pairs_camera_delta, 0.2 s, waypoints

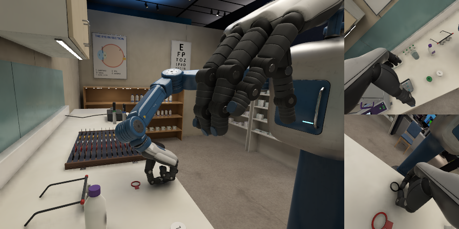R -40 285 746, -1 98 17, 94 -5 35, 0, tips 25 51 155, 26 80 157, 9 62 93, -14 59 83, -31 58 75. L 121 2 282, -3 98 19, 94 -4 35, 136, tips 21 16 175, 30 -149 177, 6 -149 178, -18 -150 173, -40 -147 146. Camera 421, 4 -98 -19

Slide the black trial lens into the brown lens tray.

R: position x=-1 y=-20 z=-1 rotation rx=-0.8 ry=+1.5 rz=+0.3 thumb thumb_x=-1 thumb_y=+3 thumb_z=-1 index index_x=+0 index_y=-3 index_z=-2 middle middle_x=+0 middle_y=+0 middle_z=+1 ring ring_x=+0 ring_y=+1 ring_z=+0 little little_x=+1 little_y=+0 little_z=+0 | L: position x=+0 y=+0 z=+0 rotation rx=-0.1 ry=-0.1 rz=+0.0
